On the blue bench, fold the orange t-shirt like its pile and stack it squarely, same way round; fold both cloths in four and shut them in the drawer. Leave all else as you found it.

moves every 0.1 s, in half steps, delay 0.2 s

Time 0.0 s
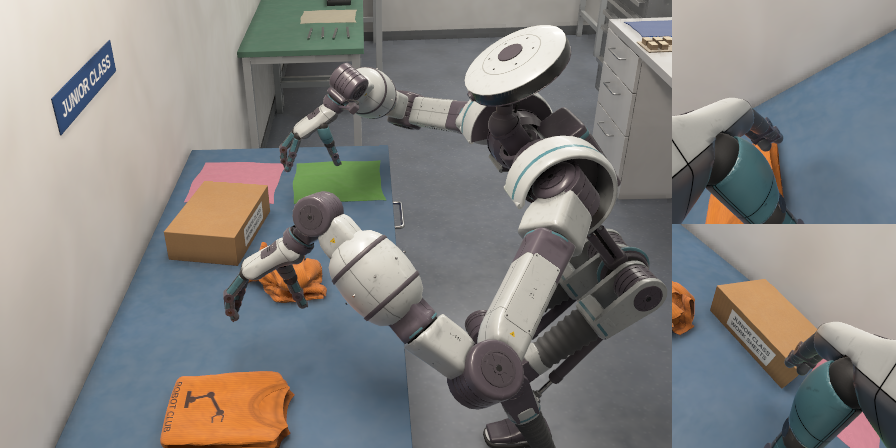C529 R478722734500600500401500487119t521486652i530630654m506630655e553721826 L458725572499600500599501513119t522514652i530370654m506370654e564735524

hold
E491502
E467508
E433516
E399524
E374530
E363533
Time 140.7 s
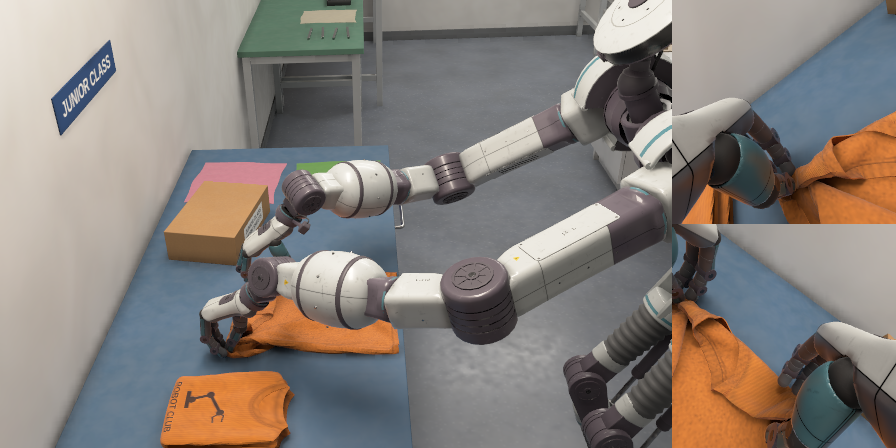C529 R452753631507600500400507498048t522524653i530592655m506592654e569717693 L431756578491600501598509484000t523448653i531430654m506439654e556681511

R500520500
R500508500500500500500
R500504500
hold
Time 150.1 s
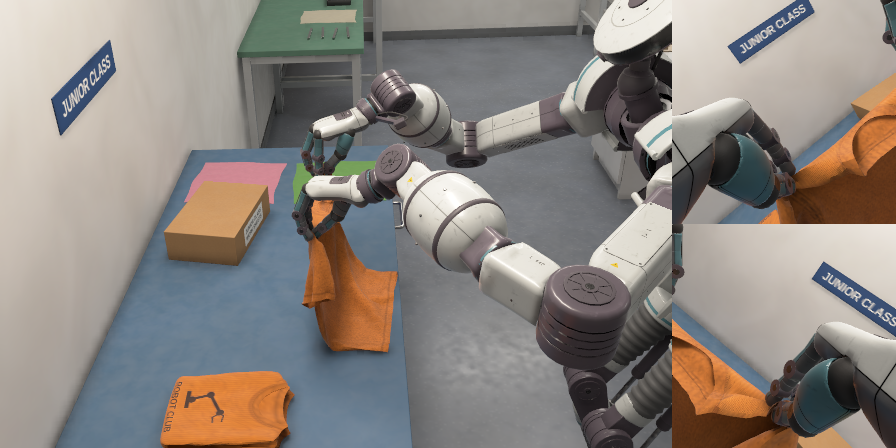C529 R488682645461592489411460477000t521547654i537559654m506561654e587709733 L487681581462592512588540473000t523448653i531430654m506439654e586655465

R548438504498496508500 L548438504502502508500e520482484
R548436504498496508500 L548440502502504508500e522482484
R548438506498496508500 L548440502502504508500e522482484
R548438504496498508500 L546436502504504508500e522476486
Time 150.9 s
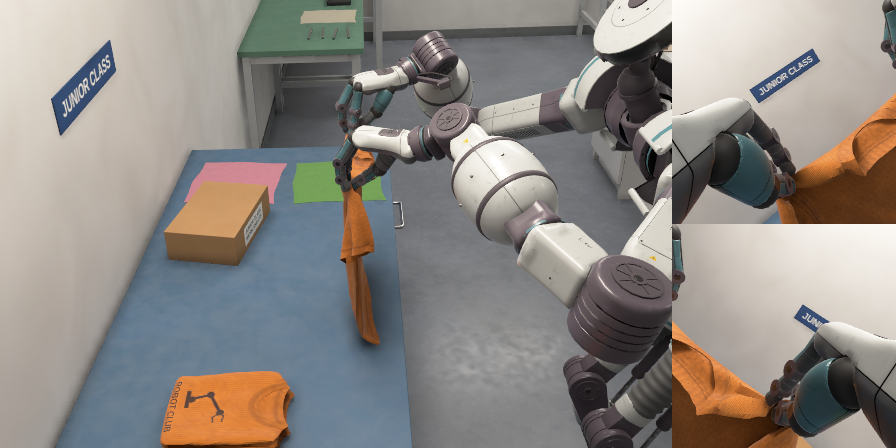C529 R507657647451586484418449475000t521547654i537559654m506561654e587702739 L506656582452586518581551471000t523448653i531430654m506439654e595648459

R536452504498498506500 L534452502502502506500
R528464502498498504500 L524464500502502504500
R518474500 L516474500502502502500e510488494
R508488498 L510488500e508488496
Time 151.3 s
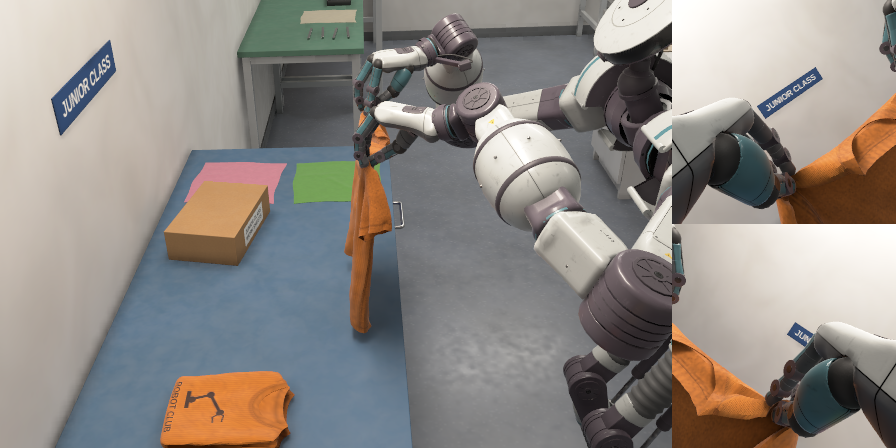C529 R516645647447583482421444474000t521547654i537559654m506561654e586698740 L514645583447583520577556470000t523448653i531430654m506439654e598645457

R502496500
hold
hold
hold
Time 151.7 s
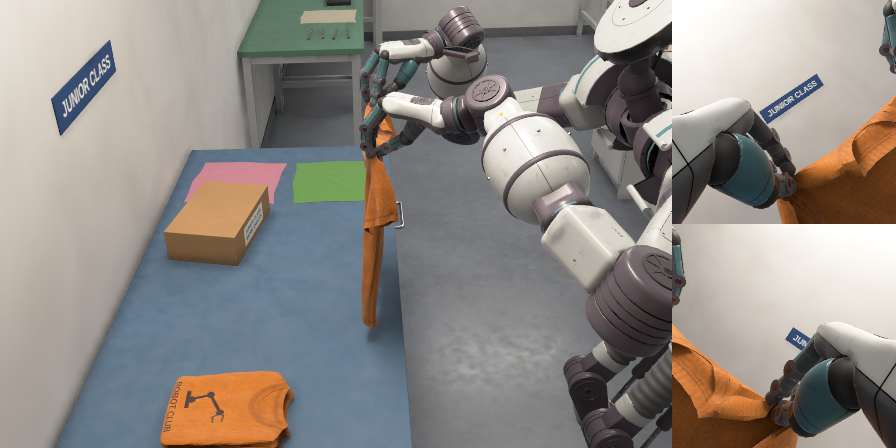C529 R518641647446582482422443474000t521547654i537559654m506561654e585695741 L517641582447582521577557470000t523448653i531430654m506439654e599643456

R500500498500500502500
hold
R500500500 L500500500500500502500
hold
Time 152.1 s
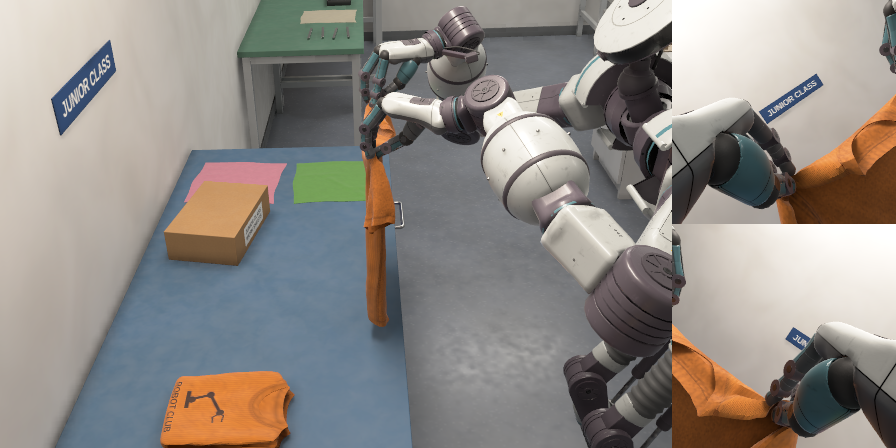C529 R518641647446582482422443474000t521547654i537559654m506561654e585696741 L517641583447582521577557470000t523448653i531430654m506439654e599643456

hold
hold
hold
hold
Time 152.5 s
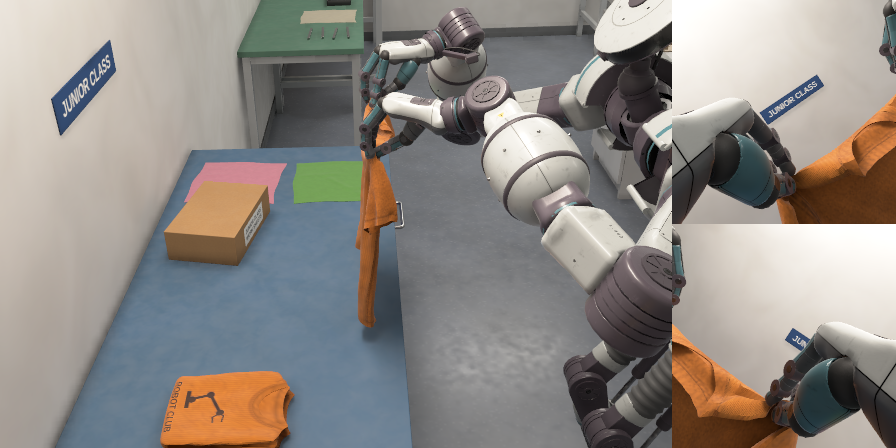C529 R518641647445582482422442474000t521547654i537559654m506561654e585696741 L517641583446582521576558470000t523448653i531430654m506439654e599643456

hold
hold
hold
hold
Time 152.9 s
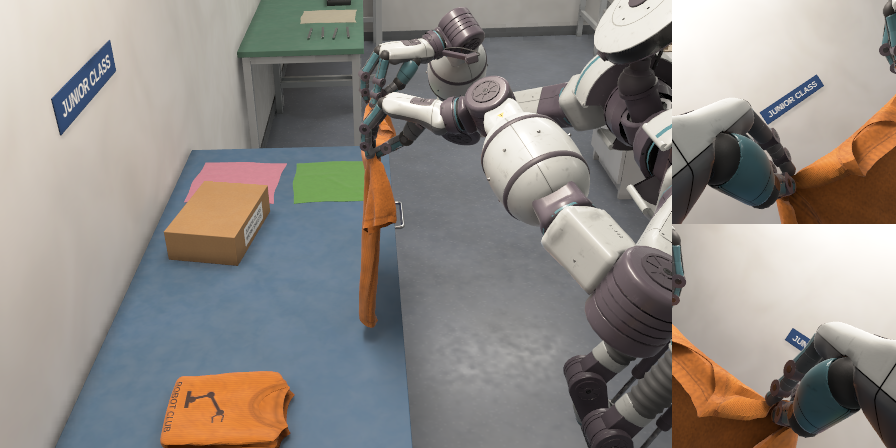C529 R518641647445582482422442474000t521547654i537559654m506561654e585696741 L517641583446582521576558470000t523448653i531430654m506439654e599643456

hold
hold
hold
hold
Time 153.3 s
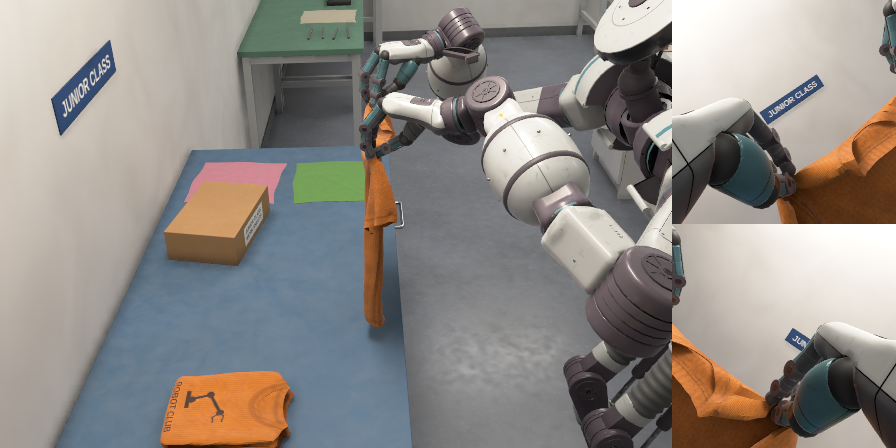C529 R518641647445582482422442474000t521547654i537559654m506561654e585696741 L517641583446582521576558470000t523448653i531430654m506439654e599643456

hold
hold
hold
hold
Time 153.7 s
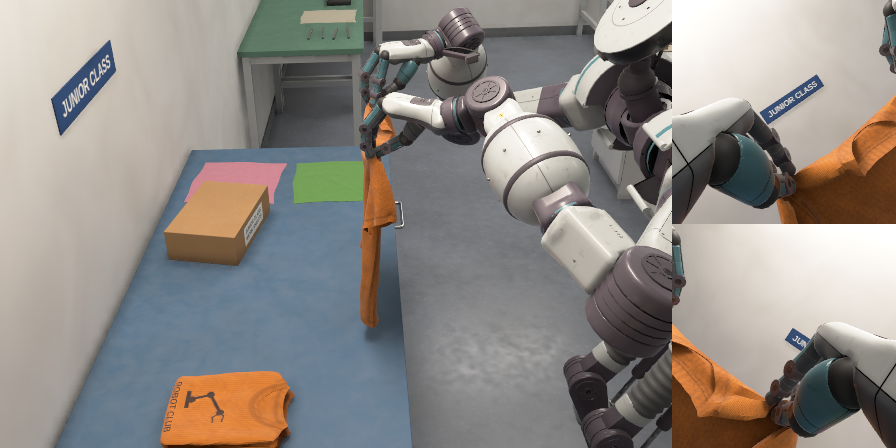C529 R518641647445582482422442474000t521547654i537559654m506561654e585696741 L517641583446582521576558470000t523448653i531430654m506439654e599643456

hold
hold
hold
hold
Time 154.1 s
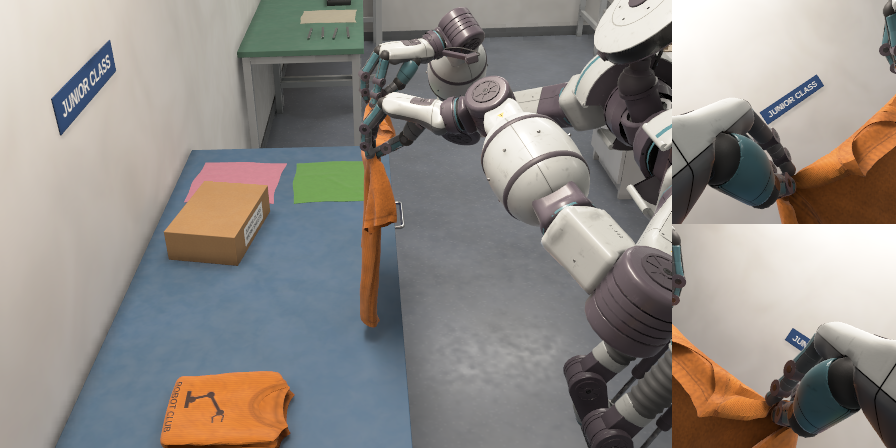C529 R518641647445582482422442474000t521547654i537559654m506561654e585696741 L517641583446582521576558470000t523448653i531430654m506439654e599643456

hold
R502500500
R506500500500498498500 L506498500500502498500
R514500502502496498500 L512498498
R522498502502494498500 L522498498498504498500
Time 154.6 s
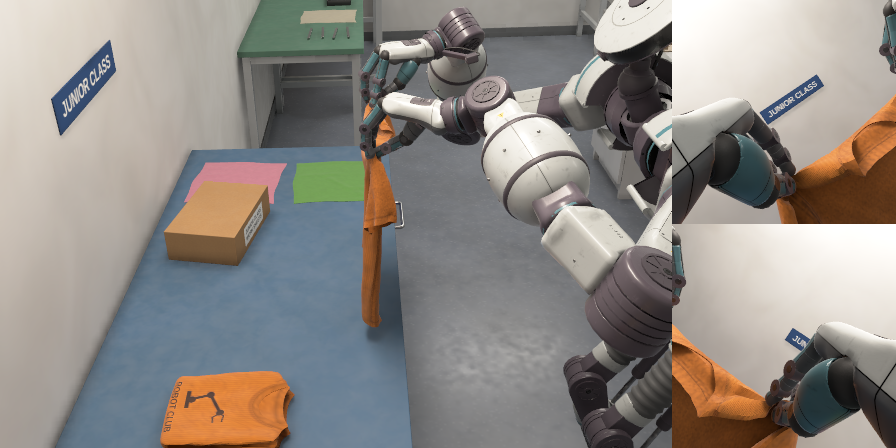C529 R518641647445582482422442474000t521547654i537559654m506561654e585696741 L517641583446582521576558470000t523448653i531430654m506439654e599643456

R528500502502492496500 L528500498498504496500
R530500502502490494500 L530500498498506494500
R530502502502490494500 L530500496498506494500
R528502504502492496500 L530498496496506494500
